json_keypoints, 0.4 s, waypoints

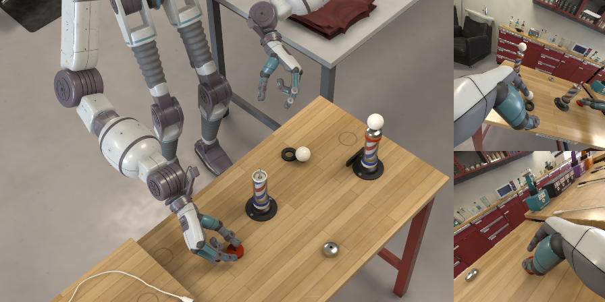R 828 -258 34, 57 62 -53, 73 -68 0, 11, tips 22 36 153, 23 82 156, 9 54 93. L 520 81 144, 43 -64 -64, -83 -56 0, 39, tips 22 -17 154, 21 -98 155, 9 -54 93. Base. Camera 1676 -664 1565, -57 28 -77, 51 86 -6
{"right": {"points": [759.4, -332.9, 97.9, 816.6, -247.6, 34.0, 839.5, -268.8, 33.8], "thumb": [21.6, 36.4, 153.2], "index": [23.2, 81.6, 155.6], "middle": [8.7, 54.4, 92.7]}, "left": {"points": [468.4, 157.5, 221.3, 495.2, 64.8, 144.3, 543.9, 97.4, 144.2], "thumb": [21.7, -17.3, 153.6], "index": [21.3, -98.1, 154.8], "middle": [8.6, -54.3, 92.5]}, "base": [0.0, 0.0, 0.000]}

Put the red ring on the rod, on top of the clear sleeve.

{"right": {"points": [759.0, -337.0, 92.5, 802.9, -239.1, 31.9, 845.7, -274.6, 31.3], "thumb": [21.5, 18.3, 153.2], "index": [21.5, 97.0, 154.7], "middle": [8.7, 54.4, 92.8]}, "left": {"points": [468.5, 157.6, 221.2, 495.3, 64.8, 144.2, 543.9, 97.4, 144.1], "thumb": [22.0, -16.6, 153.6], "index": [21.3, -98.3, 154.8], "middle": [8.6, -54.8, 92.1]}, "base": [0.1, 0.0, 0.000]}
